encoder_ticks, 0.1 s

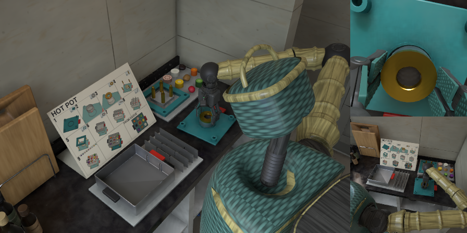R joints 115 68 61 123 -86 -80 -48, 600 -345 56, 0 -1 -100, 98 18 0, 69. Torso joints 509. Base. Camera -230 523 1121, 58 -47 -67, -64 -77 -1
3355,2824,2738,3446,1067,1133,1502,69,509,0,0,2048

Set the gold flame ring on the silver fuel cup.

3354,2823,2738,3445,1067,1134,1501,80,509,0,0,2048
